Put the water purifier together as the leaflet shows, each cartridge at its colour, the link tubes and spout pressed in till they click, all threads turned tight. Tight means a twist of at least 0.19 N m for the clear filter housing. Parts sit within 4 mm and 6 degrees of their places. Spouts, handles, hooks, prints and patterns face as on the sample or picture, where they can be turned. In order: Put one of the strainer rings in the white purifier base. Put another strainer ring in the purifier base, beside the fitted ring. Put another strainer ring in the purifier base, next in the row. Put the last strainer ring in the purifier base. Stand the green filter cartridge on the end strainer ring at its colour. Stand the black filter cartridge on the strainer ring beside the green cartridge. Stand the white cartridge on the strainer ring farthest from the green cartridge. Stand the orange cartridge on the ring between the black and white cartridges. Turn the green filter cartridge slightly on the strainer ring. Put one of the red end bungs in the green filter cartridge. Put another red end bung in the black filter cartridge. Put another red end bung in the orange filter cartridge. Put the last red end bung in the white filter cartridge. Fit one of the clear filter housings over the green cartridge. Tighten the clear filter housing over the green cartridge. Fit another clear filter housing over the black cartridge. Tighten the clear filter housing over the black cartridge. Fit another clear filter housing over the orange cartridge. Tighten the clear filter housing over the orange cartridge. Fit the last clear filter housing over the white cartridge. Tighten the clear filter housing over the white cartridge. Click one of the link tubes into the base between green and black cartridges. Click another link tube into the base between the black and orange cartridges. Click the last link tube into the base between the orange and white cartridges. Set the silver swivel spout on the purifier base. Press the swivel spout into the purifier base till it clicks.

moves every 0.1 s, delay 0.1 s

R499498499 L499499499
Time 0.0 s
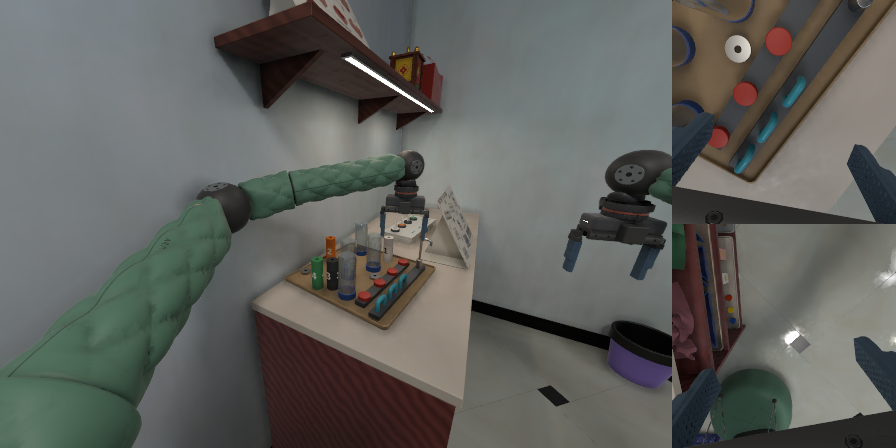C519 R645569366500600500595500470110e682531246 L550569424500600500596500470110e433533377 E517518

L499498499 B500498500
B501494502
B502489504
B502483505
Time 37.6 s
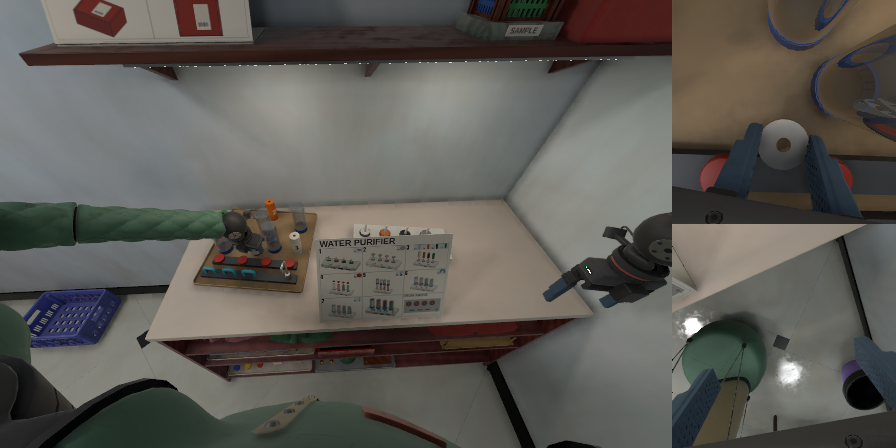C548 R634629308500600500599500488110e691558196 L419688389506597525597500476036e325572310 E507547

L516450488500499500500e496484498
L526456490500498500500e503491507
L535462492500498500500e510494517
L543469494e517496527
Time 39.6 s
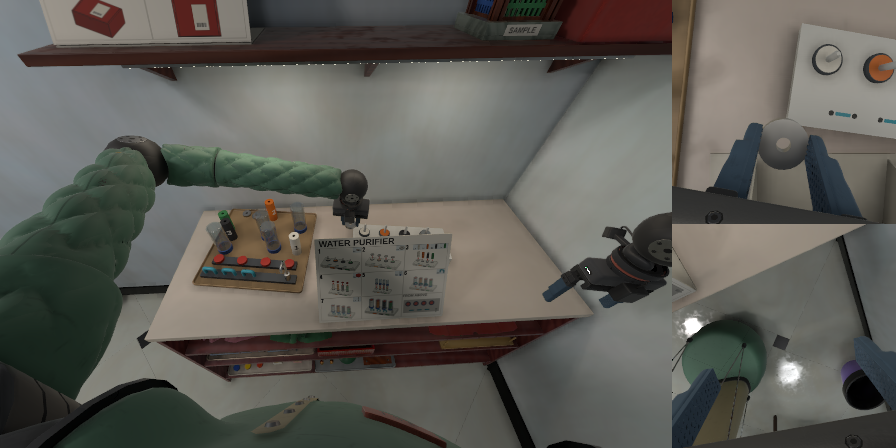C548 R633629308500600500599500488110e690558196 L516655393504597525599500486036e394574365 E507547

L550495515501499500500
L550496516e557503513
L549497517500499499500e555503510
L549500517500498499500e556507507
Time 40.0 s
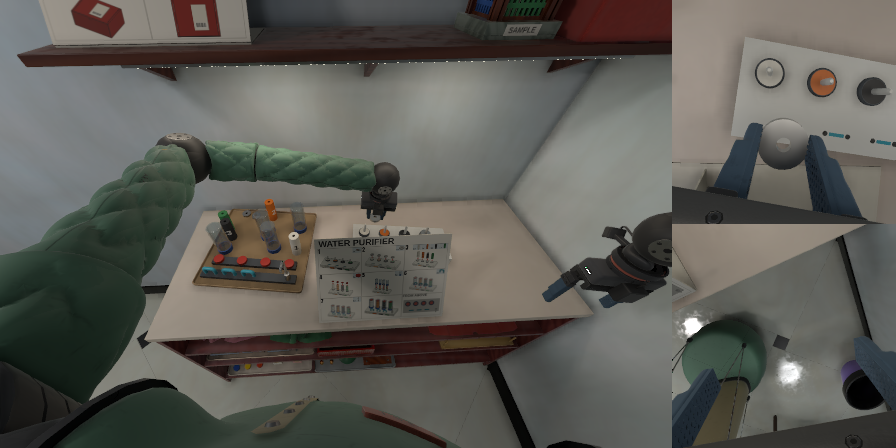C548 R632629307500600500599500488110e690558196 L538654400503597526599500488036e416576370 E507547

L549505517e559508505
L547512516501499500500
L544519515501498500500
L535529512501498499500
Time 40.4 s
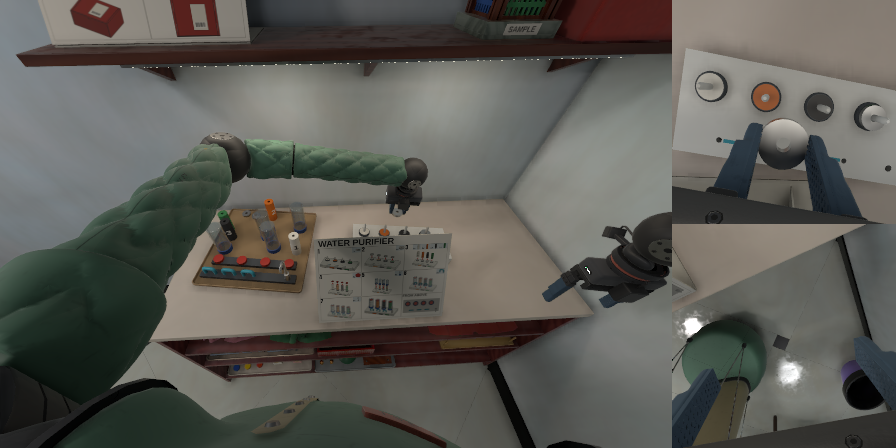C548 R632629307500600500599500488110e690558196 L560658408502597525600500490036e438580371 E507547

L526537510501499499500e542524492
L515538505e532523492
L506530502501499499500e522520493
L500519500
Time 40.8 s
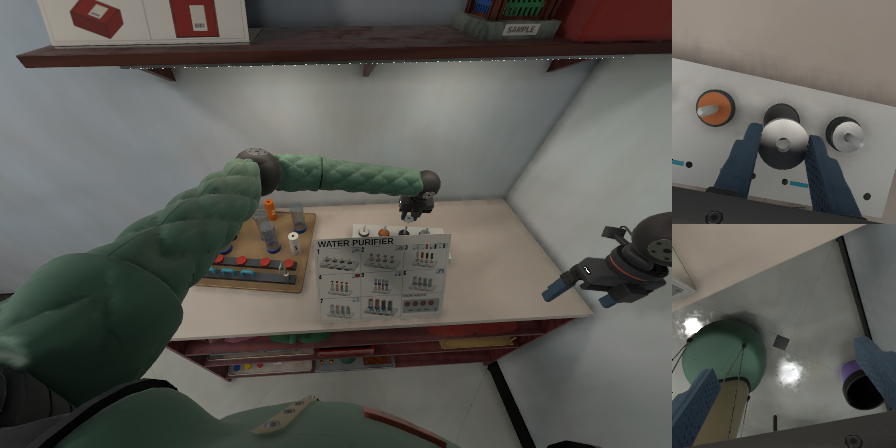C548 R632629307500600500599500488110e689558196 L570673412502597526600500492036e449588368 E507547

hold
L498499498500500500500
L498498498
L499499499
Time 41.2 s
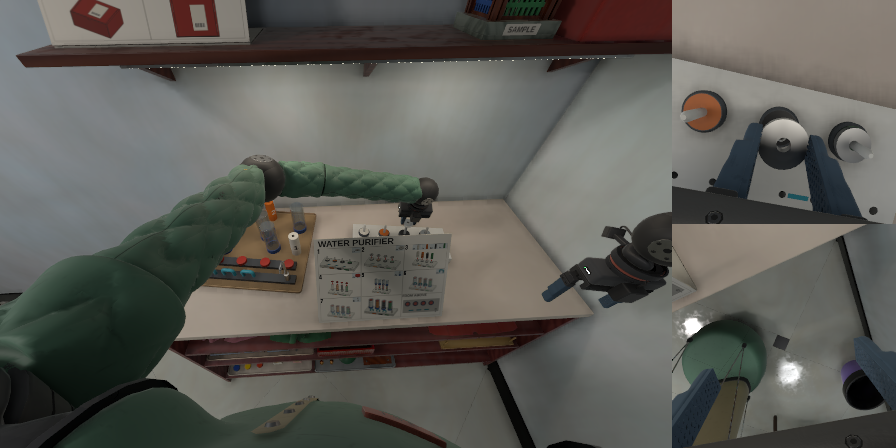C548 R632629307500600500599500488110e690558196 L570677412502596526600500493036e449589368 E507547

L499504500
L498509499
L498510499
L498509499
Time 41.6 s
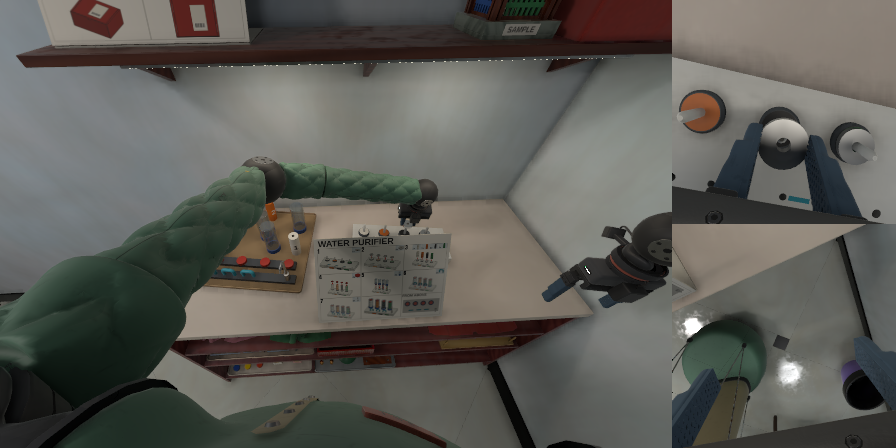C548 R632629307500600500599500488110e689558196 L570679412502596526600500493036e450592367 E507547

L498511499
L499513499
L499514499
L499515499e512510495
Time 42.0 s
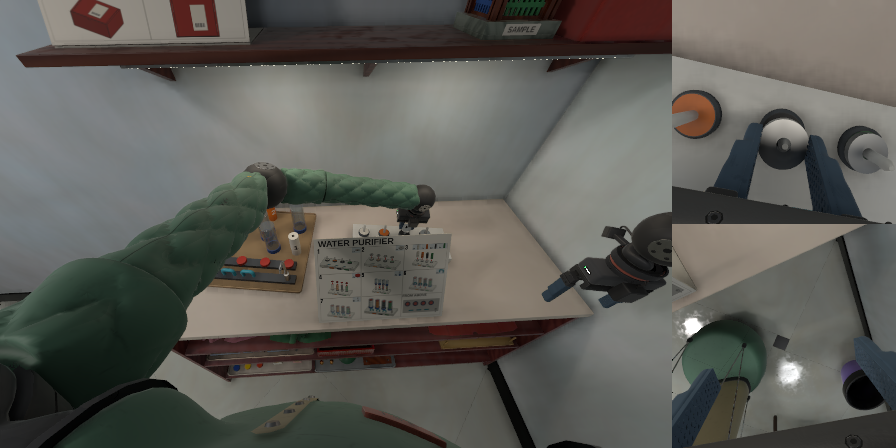C548 R632629307500600500599500488110e689558196 L570685412502596526600500493036e451595366 E507547

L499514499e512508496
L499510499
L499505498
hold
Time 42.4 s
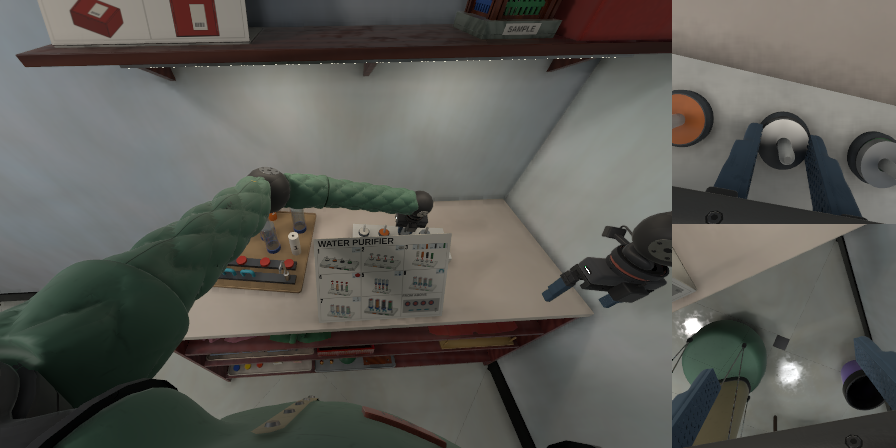C548 R632628307500600500599500488110e689558196 L570691412502596526600500493036e452597365 E507547

L499499499
hold
L499499499500500500513
hold
hold
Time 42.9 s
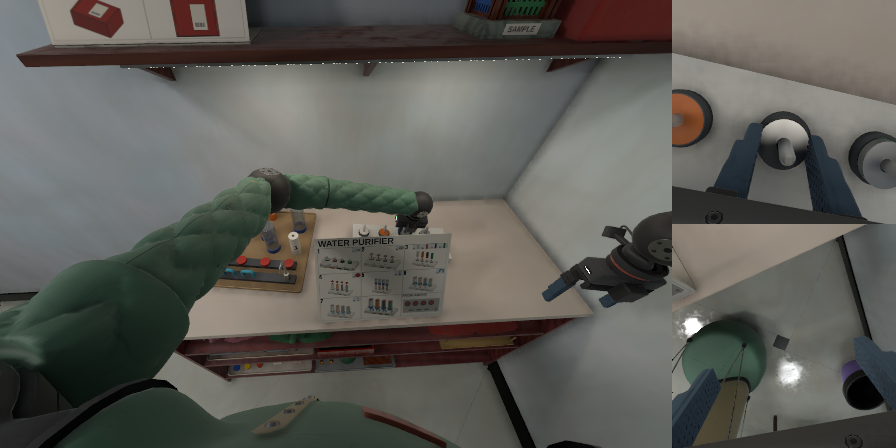C548 R632628308500600500599500488110e689558196 L570691412502596526600500493049e452597365 E507547

hold
hold
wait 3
L498497499
hold
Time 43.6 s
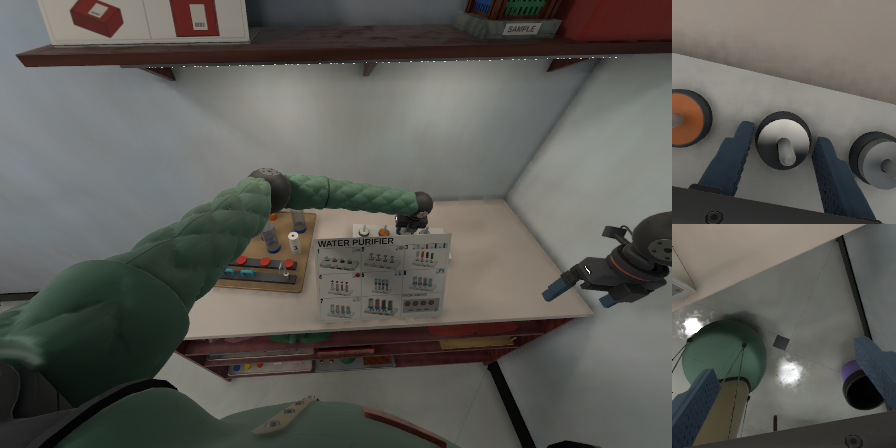C548 R632628307500600500599500488110e689558196 L570691412502596526600500493049e452597365 E507547

hold
hold
L497484499500499500500
L494469500499498500500
L484458505498497500500e489481507
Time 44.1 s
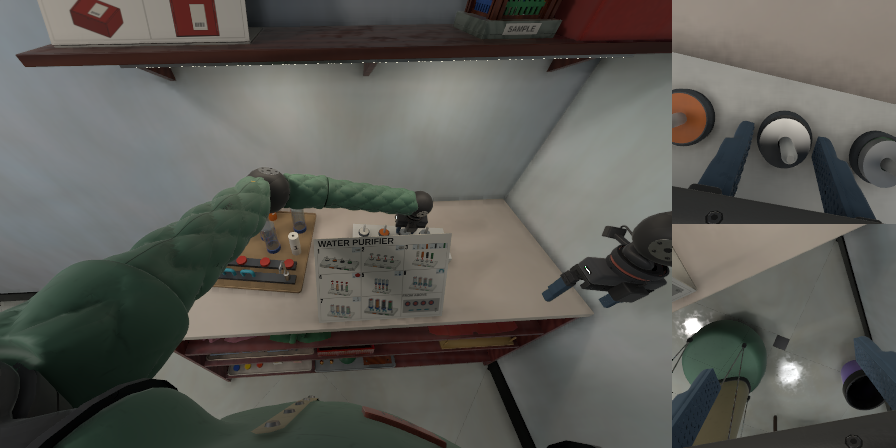C548 R632629307500600500599500488110e689558196 L569686412502597526600500494049e450594366 E507547

L472458509498496500500e480479508
L462463513498496500500e474481507
L454473515497495500500e468488504
L450481517497495500500e467492502
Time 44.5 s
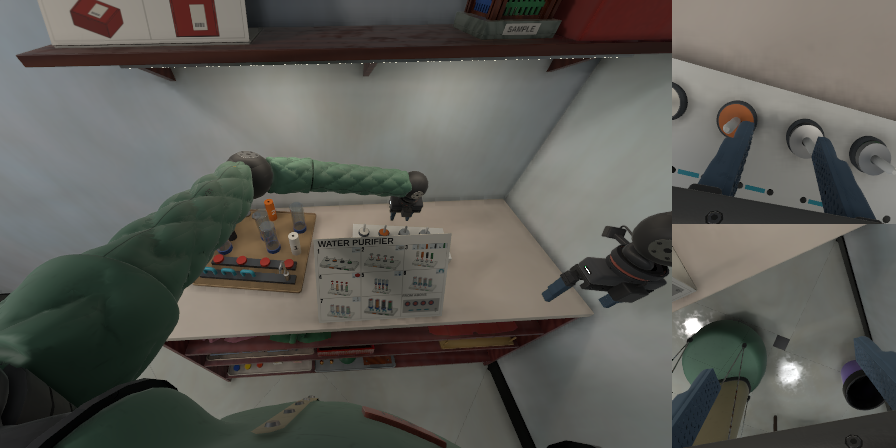C548 R632629307500600500599500488110e689558196 L556671417500597523600500499049e435585370 E507547

L448487518498495500500e467495500
L449491518498496500500e468497498
L447493518498496500500e468497497
L448495517498496500500e470499496
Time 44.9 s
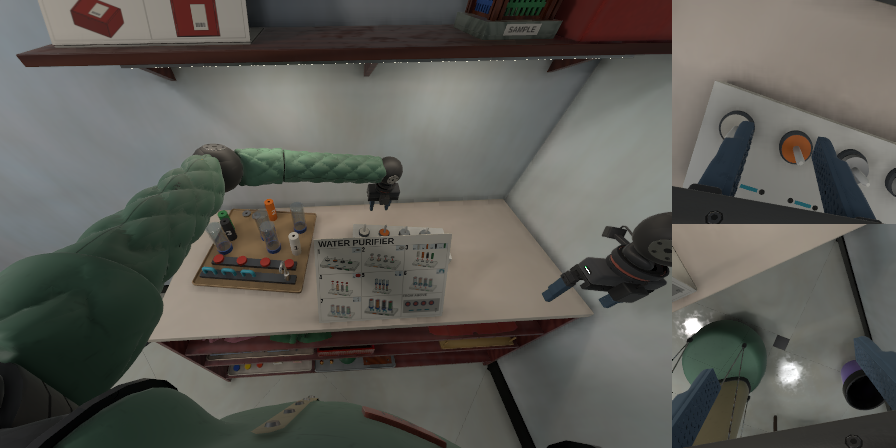C548 R632629307500600500599500488110e690558196 L535666425499598520600500506049e417582369 E507547

L448496517498496500500e470498495
L447497516498496500500e471500494
L447496515498496500500e471498493
L445496514498497500500e470498492
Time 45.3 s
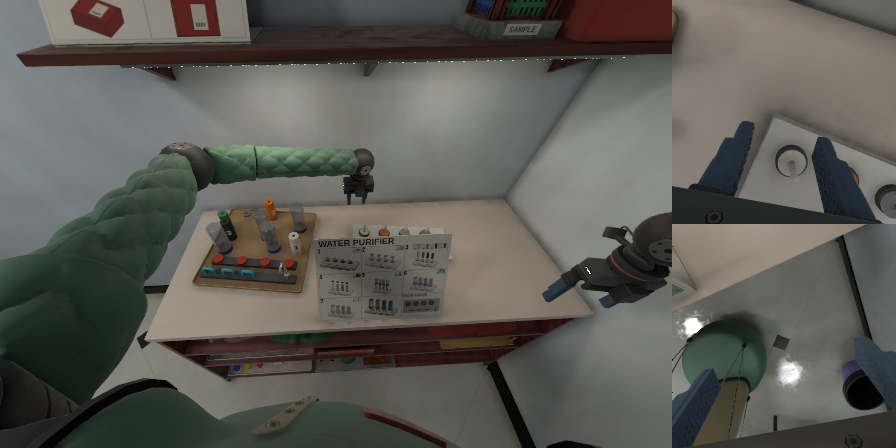C548 R632629307500600500599500488110e690558195 L513665432498599517599500512049e401580366 E507547

L445496514498497500500e472498492
L447497512498496500500e474499491
L447496511498496500500e475498491
L446497510498496500500e475498490
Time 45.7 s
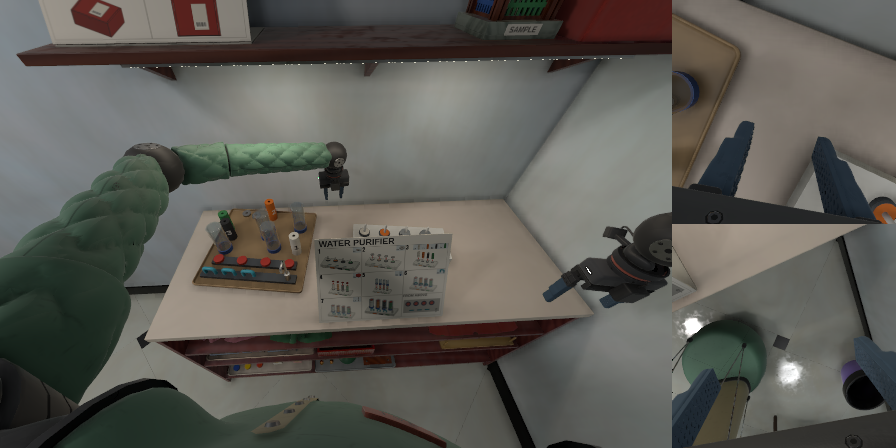C548 R633629307500600500599500488110e690558195 L490664438498599514598500518049e387578361 E507547

L445497510499496500500e475500489
L445496508499497500500e475499488
L444496507498497499500e476499488
L444496506498496499500e477498488
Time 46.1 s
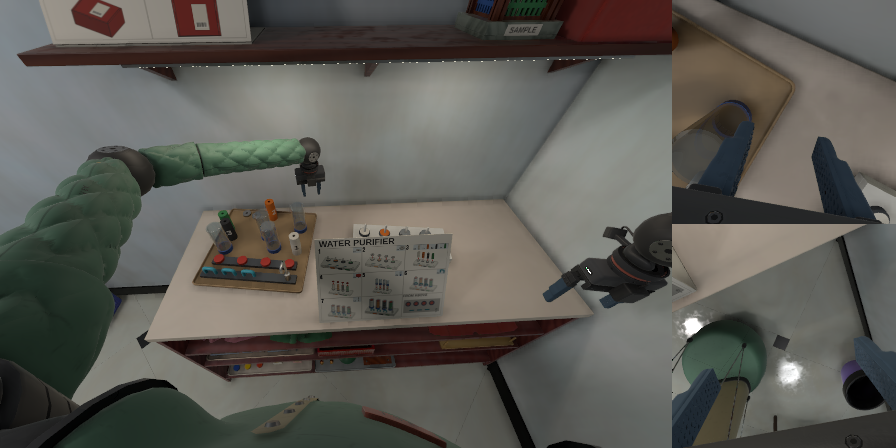C548 R633629307500600500599500488110e690558195 L467663442497599511597500522049e373577354 E507547

L443497505498496500500e477497487
L446497503498497500500e479498487
L445498503498496499500e480499487
L445503502498495499500e482501487
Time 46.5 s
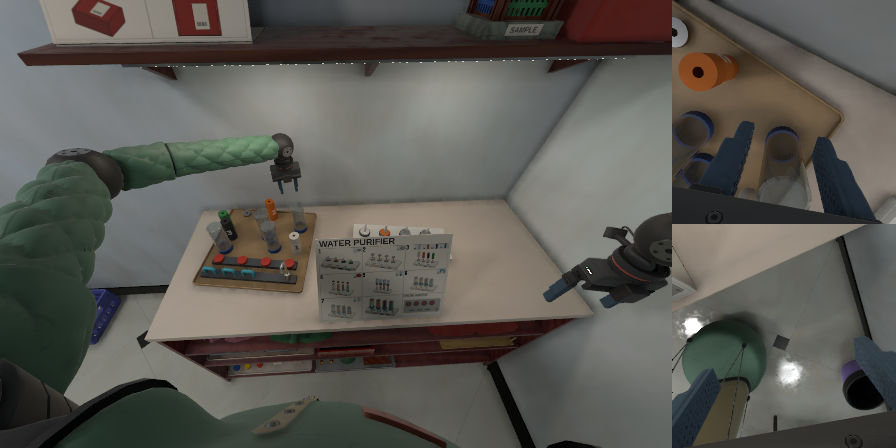C548 R633629307500600500599500488110e691558195 L443662445498600508596500528049e361575347 E507547

L445507502498495500500e485503488
L445512502498495500500e487506488
L448518503498495499500e492508492
L453527502498495499500
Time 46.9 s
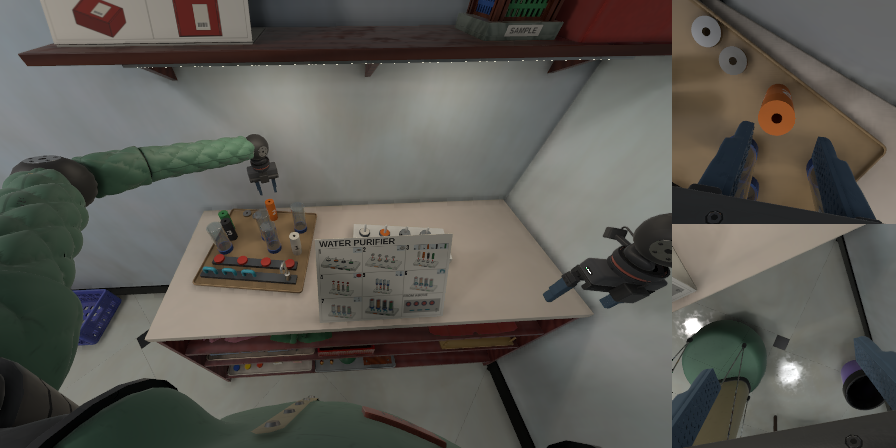C548 R633629307500600500599500488110e691558195 L420666446498600505594500535049e353576341 E507547

L461536501498495499500
L470543501498496499500
L479547500498496500500
L490542499499497500500e518522508
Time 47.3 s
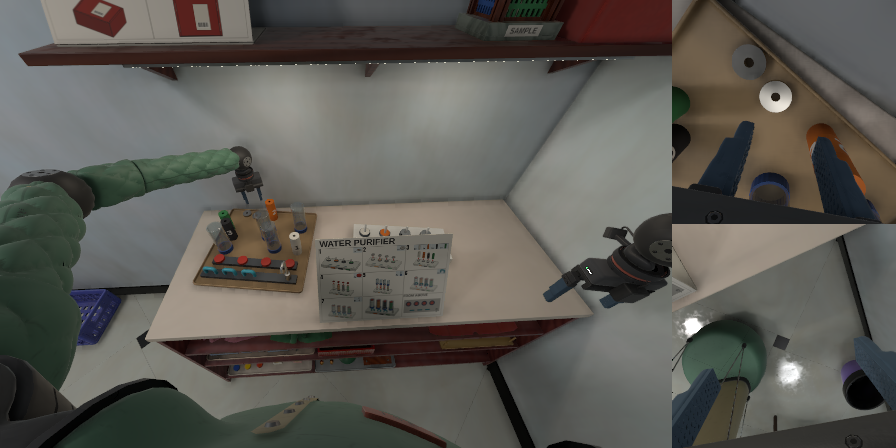C548 R634629308500600500599500488110e691558196 L405683447500600501591500541049e354584340 E507547

L497533499e517517508
L499518499500499500500
hold
hold
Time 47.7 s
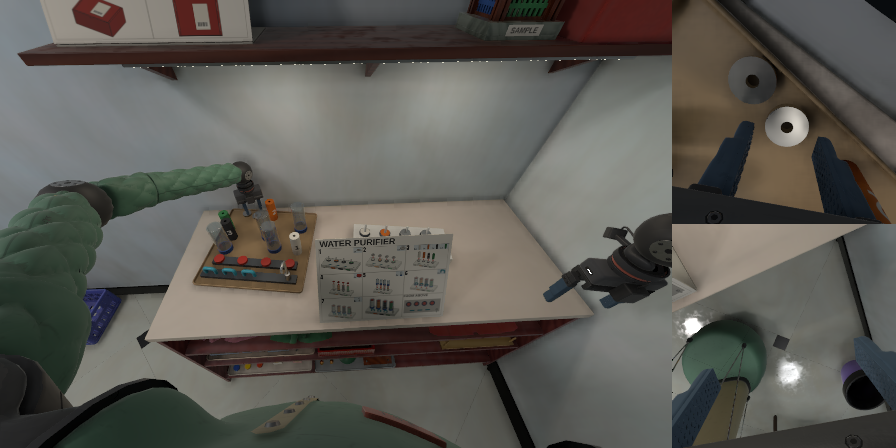C548 R633629307500600500599500488110e691558195 L403696447500600500590500544049e357588340 E507547

hold
hold
L500500499
hold
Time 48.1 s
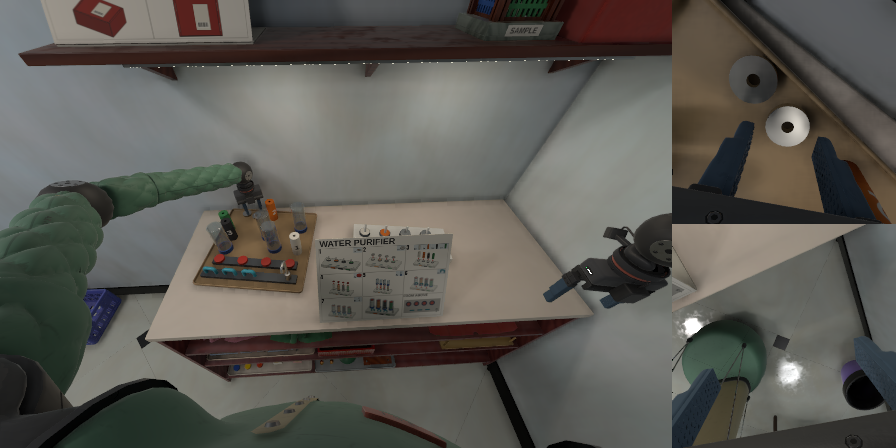C548 R633629307500600500599500488110e691558195 L403695447500600500590500544049e357588341 E507547

hold
hold
L499507499
L499515499
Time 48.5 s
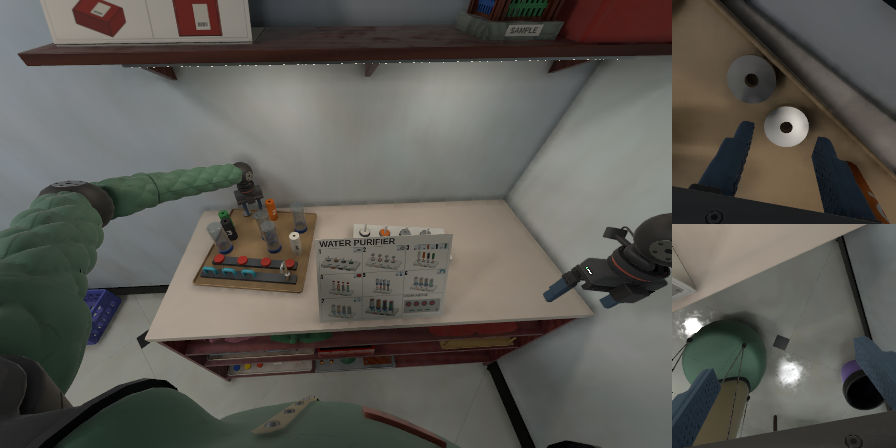C548 R633629307500600500599500488110e691558195 L403696447500600500590500544049e358589341 E507547

L499517499
L499512500
L499506499
hold
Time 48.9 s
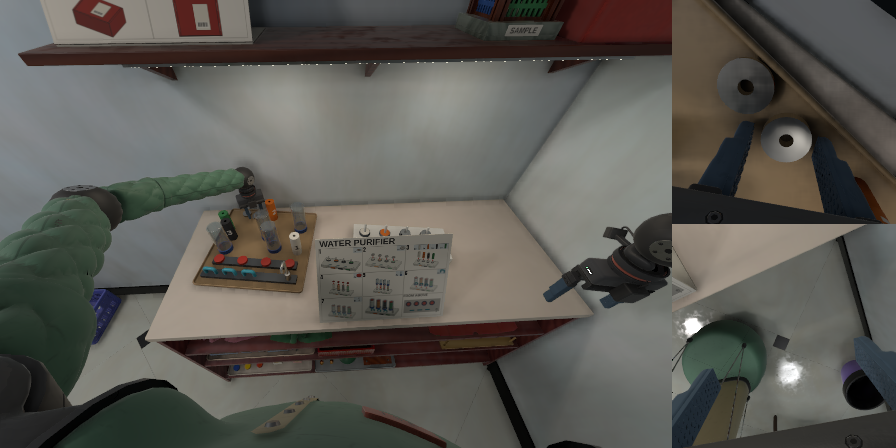C548 R633629307500600500599500488110e691558195 L403703447500600500590500544049e360592341 E507547

hold
hold
hold
L499499500500500500477
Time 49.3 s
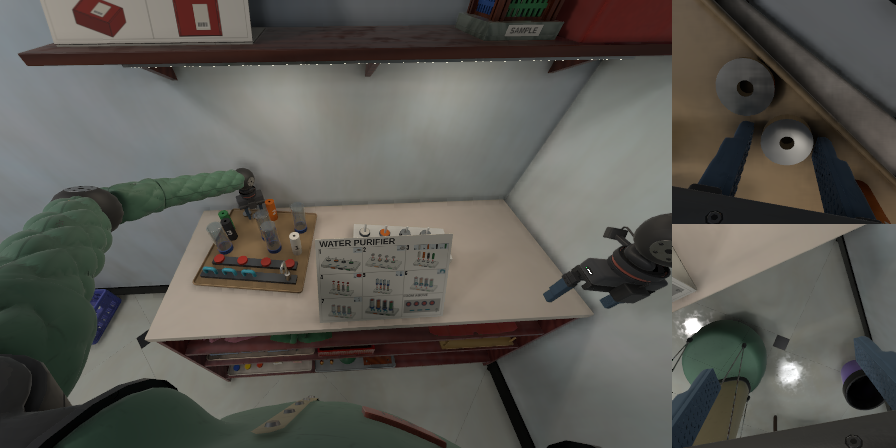C548 R633629307500600500599500488110e691558195 L403703447500600500590500544049e360592341 E507547

hold
L499499499
hold
hold
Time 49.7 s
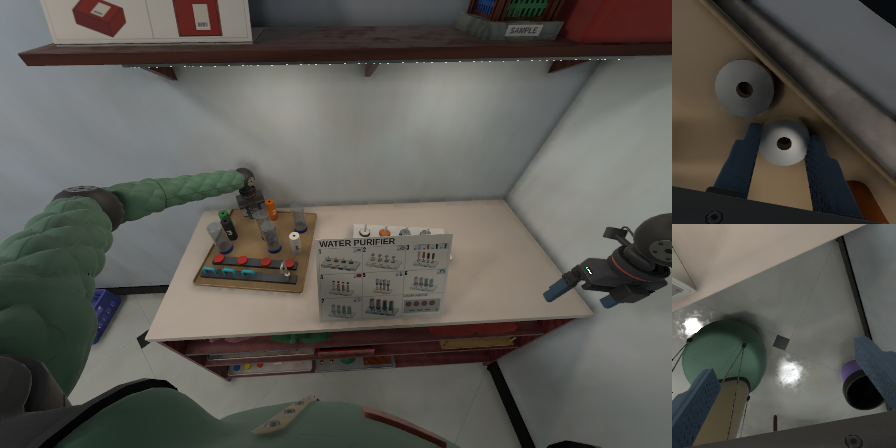C548 R633629307500600500599500488110e691558195 L403703447500600500590500544036e360592341 E507547

hold
hold
L499485499
L499469499
L500455498500501499500e492480501
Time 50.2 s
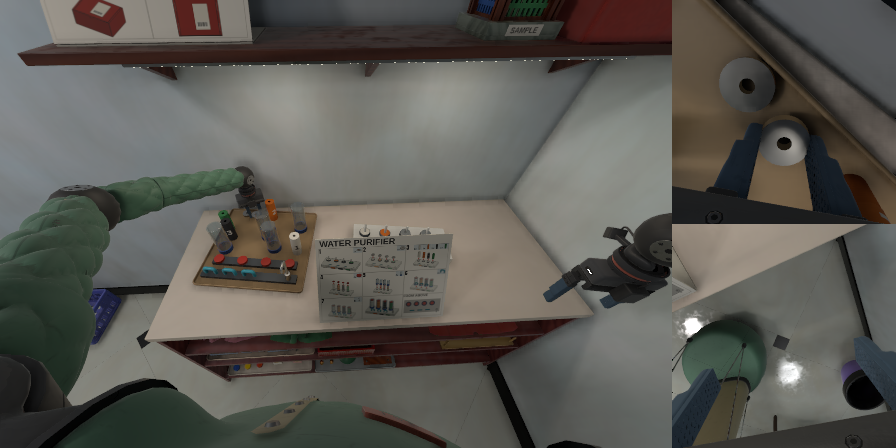C548 R633629307500600500599500488110e691558195 L403697447499600500590500544036e357590340 E507547

L504448497500502499500e491478500
L511446495500503500500e493478501
L518451491500503500500e495481501
L527456488500503500500e500484505
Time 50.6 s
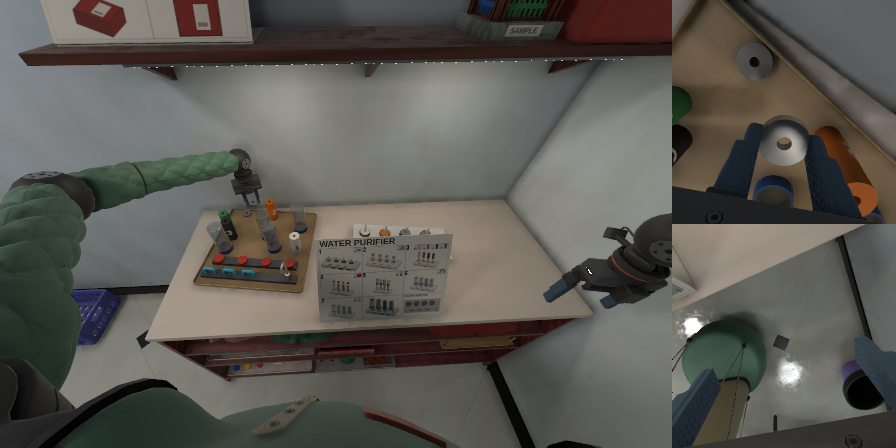C548 R634629307500600500599500488110e691558195 L408675445500600501592500540036e351579339 E507547

L534464485499504500500
L541472482499504500500
L545478480500504500500
L547486479500503500500e514499512
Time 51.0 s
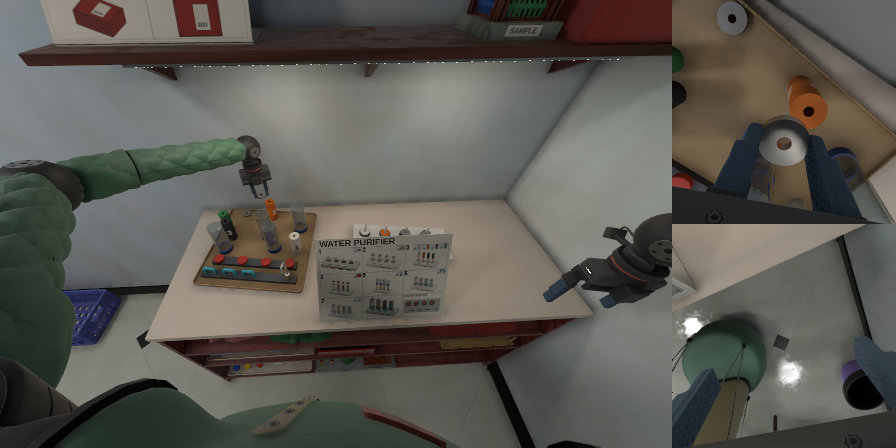C548 R633629308500600500599500488110e691558195 L425663438499600500594500535036e351575340 E507547

L548491479500503499500e517498515
L550495479500503499500
L548498479500503500500
L549499480
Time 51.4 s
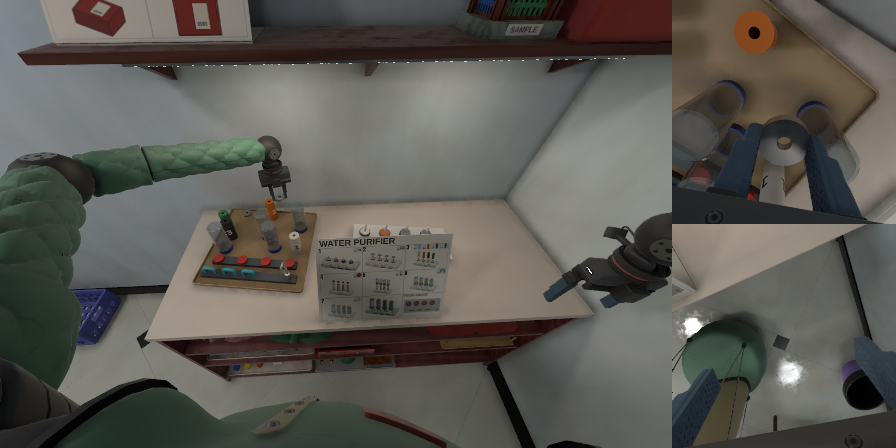C548 R633628308500600500599500488110e691558195 L446660430500600501595500531036e357574344 E507547

L550499481499502500500e527505518
L551499484500503499500
L551498485500503499500
L551499486500503500500
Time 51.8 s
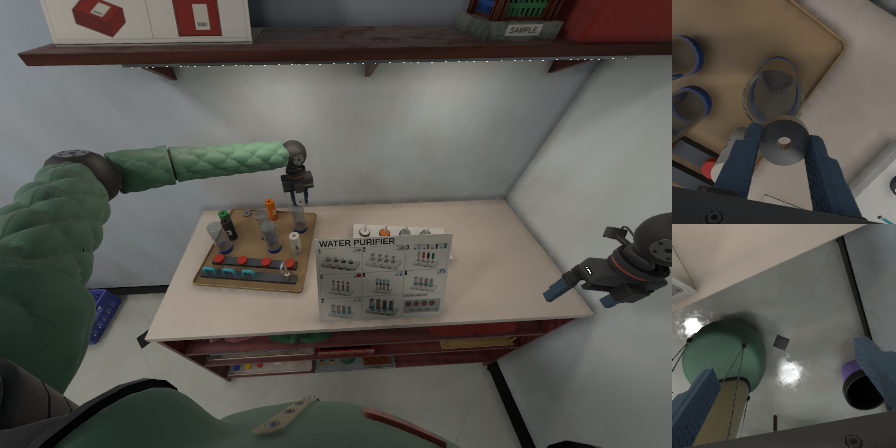C548 R633629307500600500599500488110e691558195 L469660422500600500596500527036e367577351 E507547

L551498488500503500500e539505521
L551498489500503500500e540504520
L552498490500503500500e542506519
L552499490e544507518
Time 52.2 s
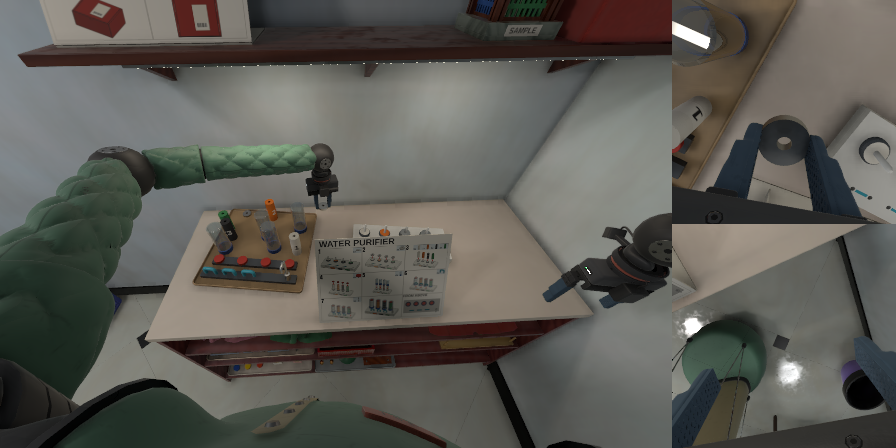C548 R633629307500600500599500488110e690558196 L491661418499600500597501523036e382578359 E507547

L553498491501503499500e545507517
L551498493501503499500e547506516
L551499494500503500500e549508514
L553498494500503500500e552507513
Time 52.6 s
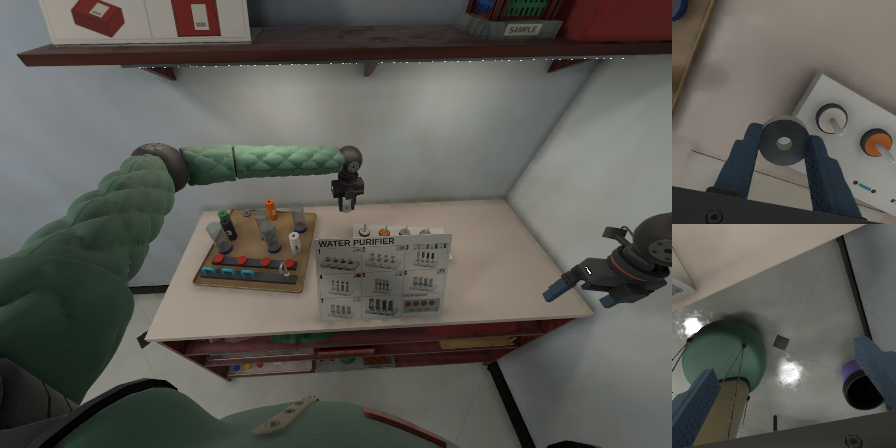C548 R633629307500600500599500488110e690558196 L514661415499600500598501519036e400580365 E507547

L552500494500503500500e552506511
L551503495500503499500e554508509
L550509496501503499500e554511506
L545518496501503500500e551515502
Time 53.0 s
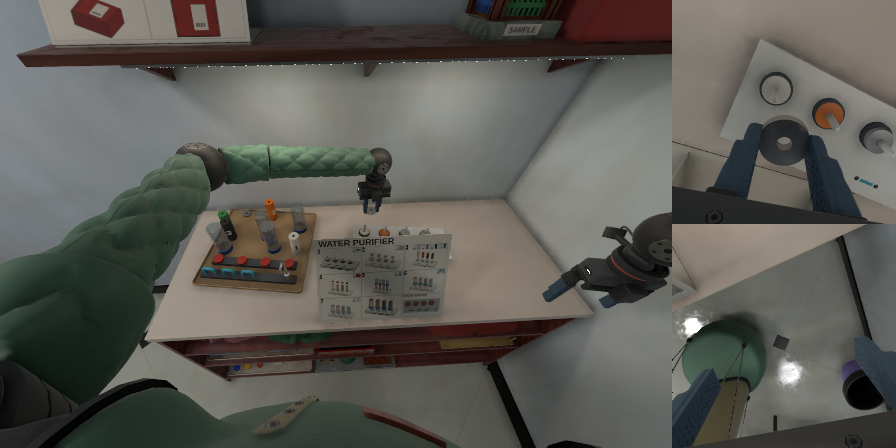C548 R632629307500600500599500488110e690558196 L537663413500600500599500515036e420583369 E507547

L539527496500503500500e549519499
L524530497500503500500
L511528498
L502516499501501499500
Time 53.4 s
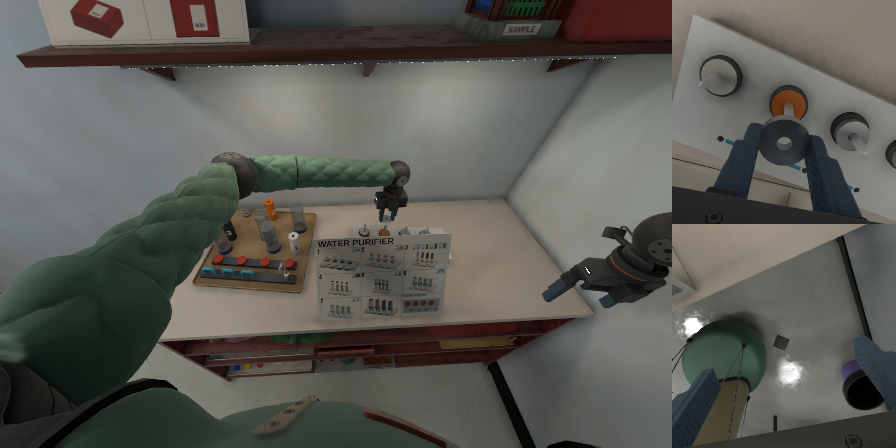C548 R632629307500600500599500488110e689558196 L548675412499600500599501511036e433590368 E507547

L499505499
hold
hold
hold
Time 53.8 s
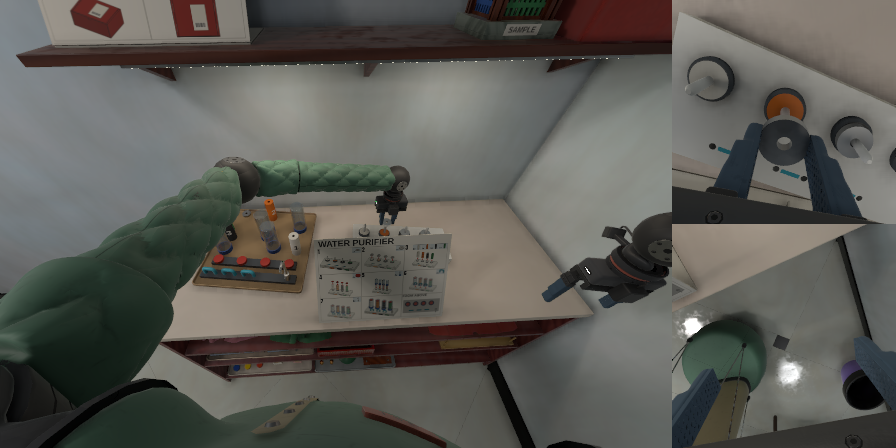C548 R632629307500600500599500488110e690558196 L549677412500600500599500510036e434591368 E507547

hold
L499505499
L499510500501500500500
L499510500
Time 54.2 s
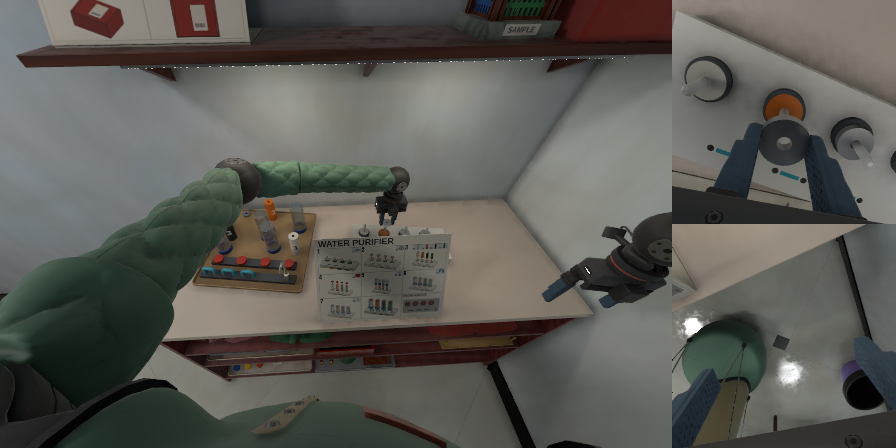C548 R632629307500600500599500488110e690558196 L549680413500600501599500510036e434592367 E507547

L499508499
L499511499
L499514499
L499515499e512508497
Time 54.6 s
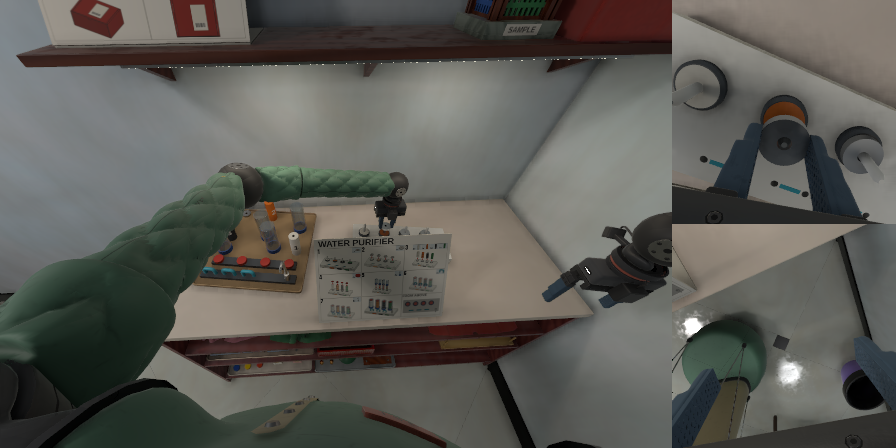C548 R632629307500600500599500488110e690558196 L549685413499600501599500510036e435595366 E507547

L499514499
L499512499
L499511498
L499505499
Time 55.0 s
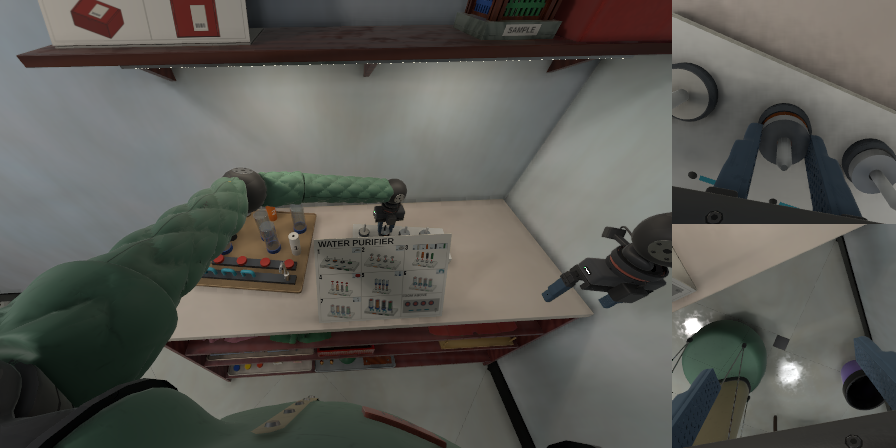C548 R632629307500600500599500488110e690558196 L549692413500600501599500510036e437598366 E507547

hold
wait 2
L499499499500500500520
hold
hold
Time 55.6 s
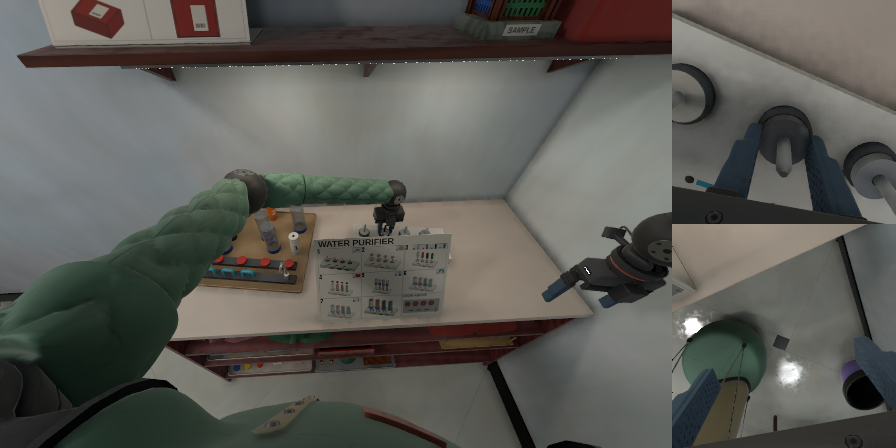C548 R632629307500600500599500488110e690558196 L549692413500600501599500510037e437598366 E507547

hold
hold
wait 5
L498498499
hold
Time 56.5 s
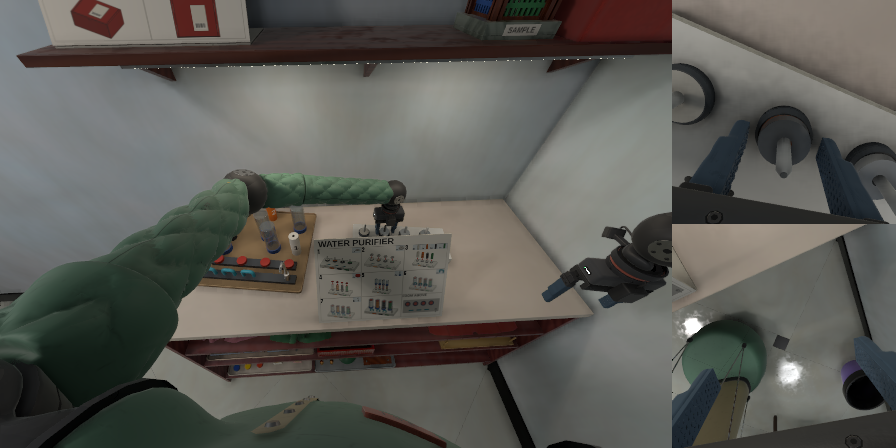C548 R632629307500600500599500488110e690558196 L549692413500600501599500510056e437598365 E507547

hold
hold
L498483499
L495467500501501500500
L488454504502501500500e490476508
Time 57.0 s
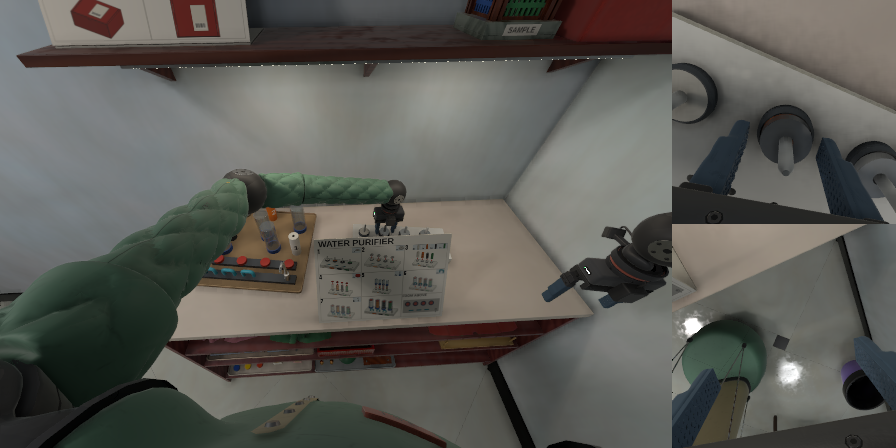C548 R632629307500600500599500488110e690558196 L548687413500600501599500510056e434595366 E507547

L480452507502501500500e482474507
L469455512502502500500e475476505
L460464515502502500500e470481502
L453473519502502500500e468485500
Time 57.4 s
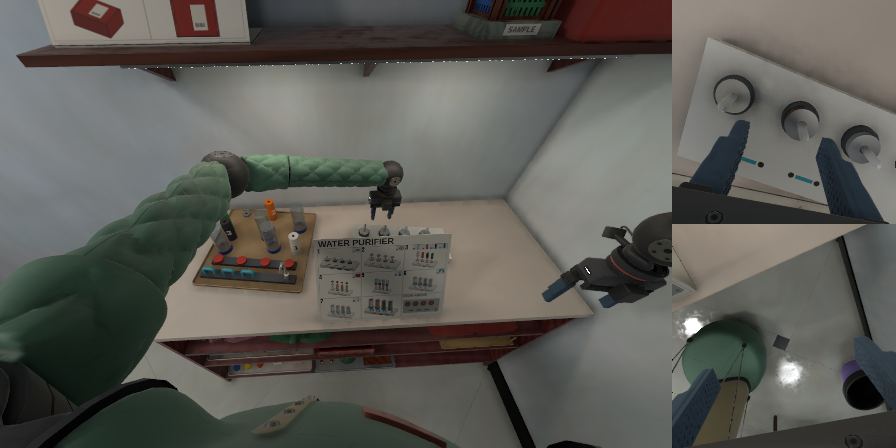C548 R632629307500600500599500488110e690558196 L538669417500600505600500507056e420584369 E507547

L450482519502502500500e468489498
L449490520502501500500e470494496
L447494520502501500500e469496494
L447498520502501500500e470497493
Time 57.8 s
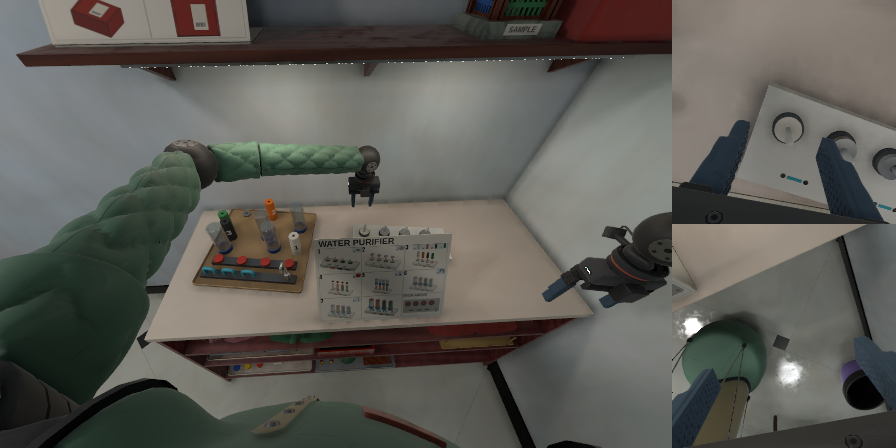C548 R632629307500600500599500488110e690558196 L517662426500600508600500505056e403579366 E507547

L448500519502502500500e472499492
L447501518502502501500e473500491
L446501518502501501500e473499490
L445501517502501500500e472499489
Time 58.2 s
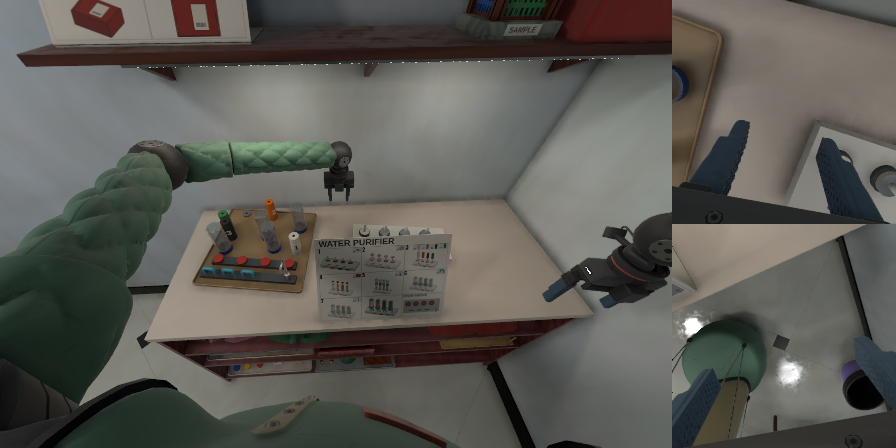C548 R633629307500600500599500488110e690558195 L495663434500599511600500503056e388577362 E507547

L446501515502501500500e474500489
L444501513502501500500e475500489
L446501512502501500500e476501488
L444501511502501500500e475500487
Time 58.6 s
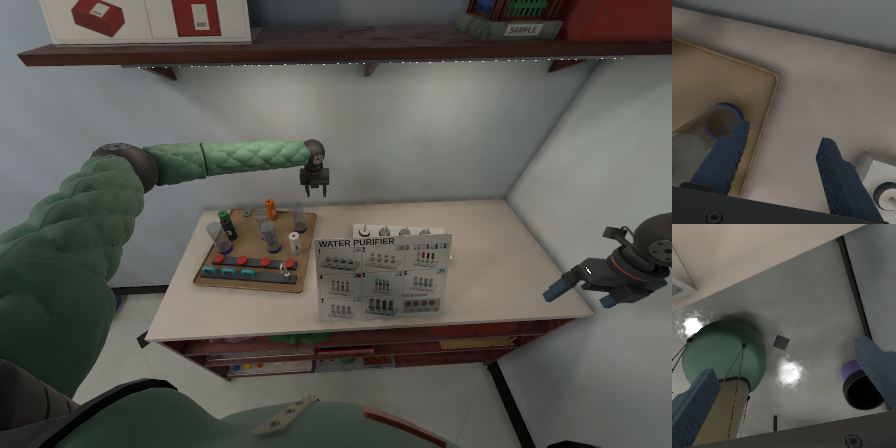C548 R633629307500600500599500488110e690558195 L472664441500599514600500501056e374576355 E507547

L444502510502502500500e476501486
L443501509502502500500e476500485
L443501508502501500500e477499485
L444502506502501500500e478500485
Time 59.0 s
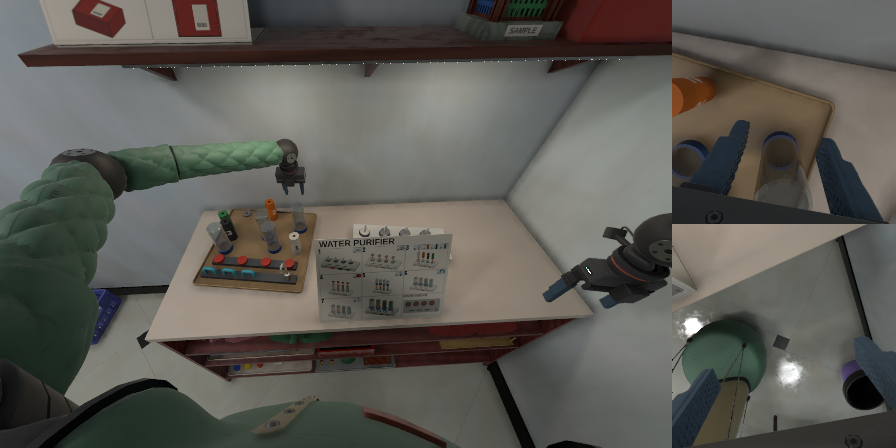C548 R633629307500600500599500488110e691558195 L448665446500599516600500499056e362575348 E507547

L443501505502501500500e479500485
L443502505502501500500e479501483
L444504504502501500500e482502485
L446509504502501500500e485503486
